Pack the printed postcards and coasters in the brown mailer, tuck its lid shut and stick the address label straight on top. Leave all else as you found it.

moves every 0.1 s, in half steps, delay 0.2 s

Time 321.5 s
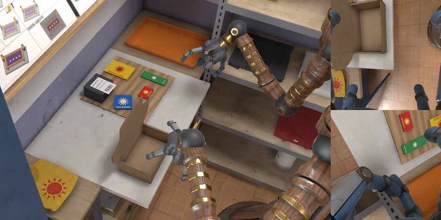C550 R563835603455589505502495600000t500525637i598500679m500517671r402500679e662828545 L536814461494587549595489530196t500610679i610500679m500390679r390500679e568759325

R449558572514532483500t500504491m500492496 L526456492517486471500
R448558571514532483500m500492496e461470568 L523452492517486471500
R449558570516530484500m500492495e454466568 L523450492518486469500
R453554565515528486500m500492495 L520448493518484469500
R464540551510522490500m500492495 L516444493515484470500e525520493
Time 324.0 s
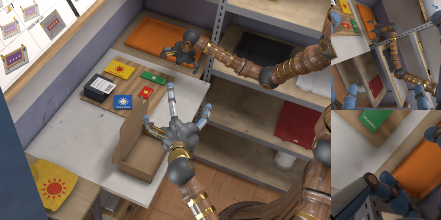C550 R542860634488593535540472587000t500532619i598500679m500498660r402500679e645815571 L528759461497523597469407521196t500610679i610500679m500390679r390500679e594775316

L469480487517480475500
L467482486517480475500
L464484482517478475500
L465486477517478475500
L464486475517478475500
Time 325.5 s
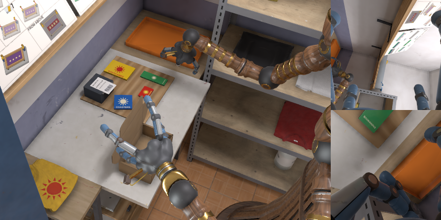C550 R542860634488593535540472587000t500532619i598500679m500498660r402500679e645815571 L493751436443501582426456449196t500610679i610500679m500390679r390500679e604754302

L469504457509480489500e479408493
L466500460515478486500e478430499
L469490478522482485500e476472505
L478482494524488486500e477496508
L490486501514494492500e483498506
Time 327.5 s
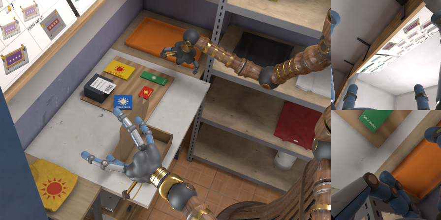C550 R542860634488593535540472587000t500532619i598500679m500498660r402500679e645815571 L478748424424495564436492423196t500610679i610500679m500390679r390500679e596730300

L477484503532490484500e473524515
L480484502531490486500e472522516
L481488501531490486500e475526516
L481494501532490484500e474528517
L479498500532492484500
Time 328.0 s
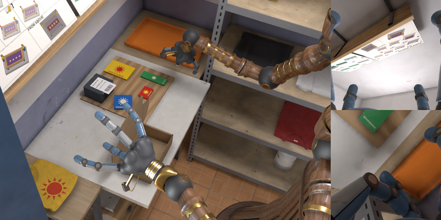C550 R542860634488593535540472587000t500532619i598500679m500498660r402500679e645815571 L471744425417488554445527421196t500610679i610500679m500390679r390500679e591738303

L479500500531492483500
L481504501532490481500
L484508500530490480500
L484510500529490482500
L486512501530490480500e477526519
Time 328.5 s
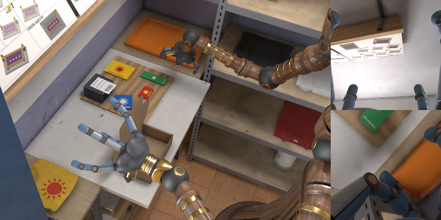C550 R542860634488593535540472587000t500532619i598500679m500498660r402500679e645815571 L464745424411489543459559430196t500610679i610500679m500390679r390500679e586746307

L487516502530492480500e477520519
L489520503530492480500e479524520
L489522503528490479500e481530521
L491524504526490478500e480528523
L493528508527492476500e480524523
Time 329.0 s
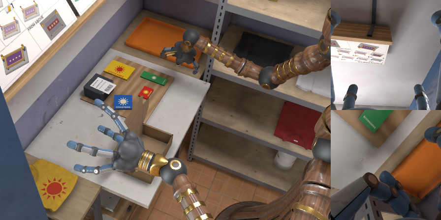C550 R542860634488593535540472587000t500532619i598500679m500498660r402500679e645815571 L459751424406497534479583448196t500610679i610500679m500390679r390500679e582754312

L495532509527492476500e480524523
L497534510527492476500e482526524
L498538511527492476500e482526524
L502540513526492475500
L504542514524492474500
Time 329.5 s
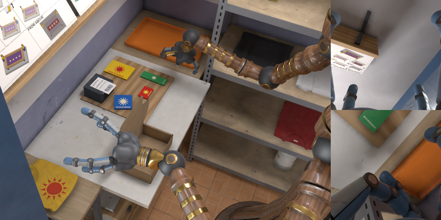C550 R542860634488593535540472587000t500532619i598500679m500498660r402500679e645815571 L457761426404511528503596472196t500610679i610500679m500390679r390500679e579761318

L506542517524492474500
L509544521524492474500
L513546521525492473500e483520525
L517546523523492472500
L520546525521494471500
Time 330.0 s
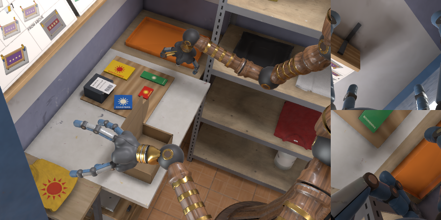C550 R542860634488593535540472587000t500532619i598500679m500498660r402500679e645816571 L458773430407527525526596494196t500610679i610500679m500390679r390500679e577768323

L523548529521494471500
L526548531521494471500e487522527
L529548533521494471500e488518525
L534548533520494470500e488518525
L537548535519496467500e488520525
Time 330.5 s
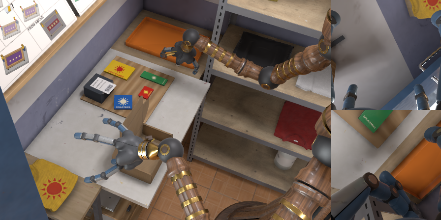C550 R542860634488593535540472587000t500532619i598500679m500498660r402500679e645815571 L464787438416546527552584516196t500610679i610500679m500390679r390500679e574774329

L541546537519496467500e490520526
L543544538518496469500e491520527
L548544541516496468500e490520526
L551542543517498466500e490518526
L556538544517500466500e492518526
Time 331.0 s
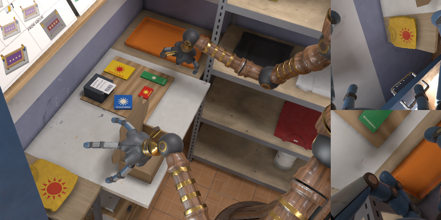C550 R542860634488593535540472587000t500532619i598500679m500498660r402500679e645815571 L476802449431564534573560532196t500610679i610500679m500390679r390500679e573781336

L558536543514500467500e494518527
L562534545514500464500e493518528
L564530546514500464500e494518527
L568526546513502466500e495520525
L571524545513504466500e498520524
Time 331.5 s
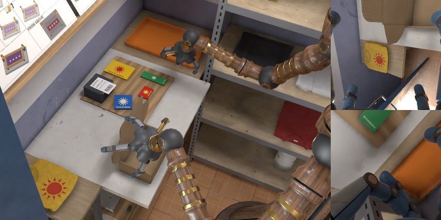C550 R542860634488593535540472587000t500532619i598500679m500498660r402500679e645815571 L492813462455578544587528540196t500610679i610500679m500390679r390500679e573787342

L571520541513504466500e499518522
L568516539512504468500
L550510529508504477500
L533506519506504485500
L517502507
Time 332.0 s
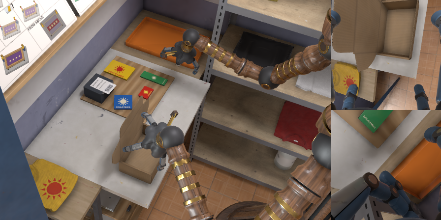C550 R542860634488593535540472587000t500532619i598500679m500498660r402500679e645815571 L513819474482582554592494539196t500610679i610500679m500390679r390500679e574794349

hold
hold
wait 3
L502500497
hold
L502498497
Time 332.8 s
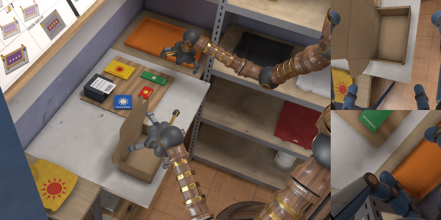C550 R542860635488593535540472587000t500532619i598500679m500498660r402500679e645815571 L515820475486582555592491538196t500610679i610500679m500390679r390500679e574794350

hold
hold
hold
B504501502
B511502504
B518503507
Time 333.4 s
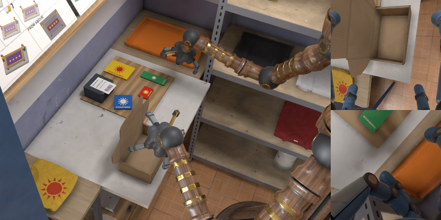C550 R541860634488593535540472588000t500532619i598500679m500498660r402500679e644815571 L514819475485582555592491538196t500610679i610500679m500390679r390500679e574794350

B525504510
L497502498501500498500 B532505512
B537506514
B540506516
B543507517
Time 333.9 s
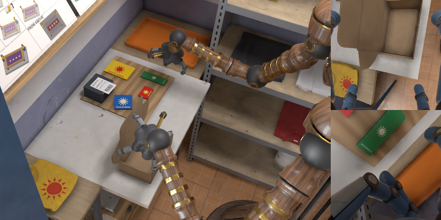C550 R522861631487593534537472589000t500532619i598500679m500498660r402500679e630815571 L500820471484582555591490541196t500610679i610500679m500390679r390500679e566794348

B544508517
B544508517
B543507517
B541507517
B538506515
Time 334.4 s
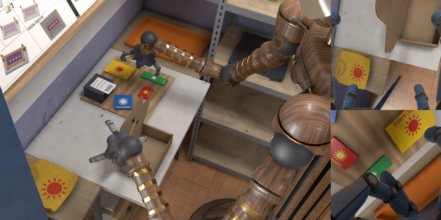C550 R487860623485593533531472591000t500532619i598500679m500498660r402500679e599815570 L476820461480582554588490547196t500610679i610500679m500390679r390500679e549795344

B533505513
B527504510
B520503508
B512502505
B505501502
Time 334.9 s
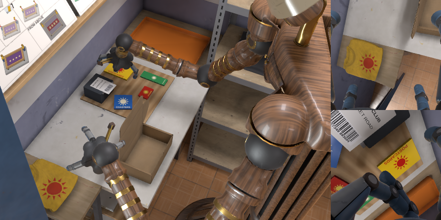C550 R458861615483593533526472592000t500532619i598500679m500498660r402500679e571816568 L456820453478582553585490552196t500610679i610500679m500390679r390500679e535795339

hold
hold
hold
hold
hold
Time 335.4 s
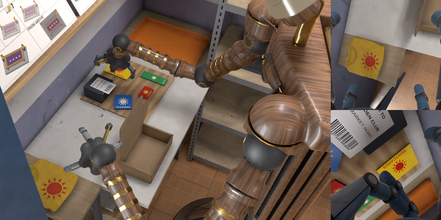C550 R457860614483593532526472593000t500532619i598500679m500498660r402500679e569815568 L456819452477582553585490552196t500610679i610500679m500390679r390500679e534795338

hold
hold
hold
hold
R501502510502504497500 L506498501503504499500
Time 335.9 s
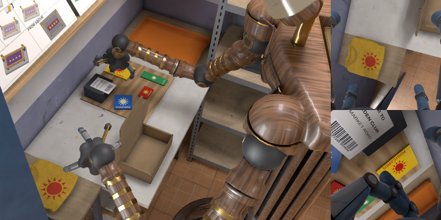C550 R457860614483593533526472593000t500532619i598500679m500498660r402500679e569815568 L455820452477582553585490552196t500610679i610500679m500390679r390500679e534795338

R498508524502508492500 L511498504503512499500
R497514542504512484500 L518496508505520499500
R497520558506518478500 L525494512508528498500
R493522568507522476500 L530494512511532497500
R493520568508522477500 L531494513511532497500
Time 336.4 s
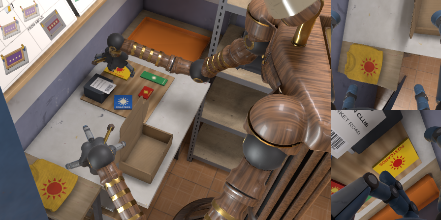C550 R457863622494593536530467590000t500532619i598500679m500498660r402500679e564812571 L458819454484580558590488542196t500610679i610500679m500390679r390500679e534794338

R498514556508518482500 L531494513512534495500e486490501
R500510539505512487500 L531494513512534495500
R501504522502506492500 L532494512511534497500
R503498506501502498500 L532494512511534497500
L531494513511532497500
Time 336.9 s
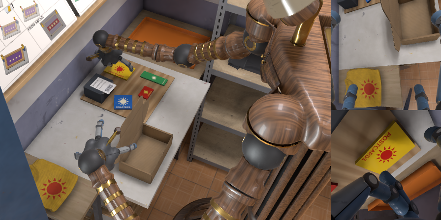C550 R456869637519590539537456582000t500532619i598500679m500498660r402500679e543795578 L468817459509573568598482506196t500610679i610500679m500390679r390500679e532793338

L529494514509530496500
L520496509506522497500
L513498505505514499500
R501498498 L508498502
L504498500501502498500
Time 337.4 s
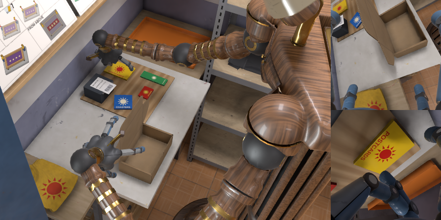C550 R456869638518590540537456582000t500532619i598500679m500498660r402500679e543795578 L474816462527567569596481481196t500610679i610500679m500390679r390500679e528792341

hold
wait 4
R502496497
hold
hold
hold
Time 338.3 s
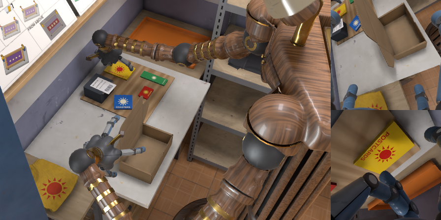C550 R456869637518590540537456582000t500532619i598500679m500498660r402500679e543795578 L475816462528567569596480480196t500610679i610500679m500390679r390500679e527792342

R505508503
R510522510
R515538518
R517548523
R515550522
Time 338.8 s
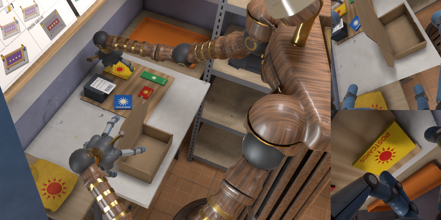C550 R458874640518590540537456582000t500532619i598500679m500498660r402500679e543795578 L475816462528567569596480480196t500610679i610500679m500390679r390500679e527792342

R513544521502498501500
R511534518
R507526511
R506516506 L504498498
R506506501
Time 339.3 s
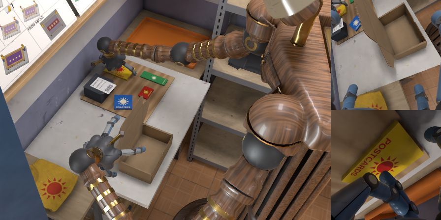C550 R460886646518590540537456582000t500532619i598500679m500498660r402500679e540793577 L475816462528567569596480480196t500610679i610500679m500390679r390500679e527792342

R504500500
hold
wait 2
Ri487500502r513500502
hold
Ri487500502r513500502
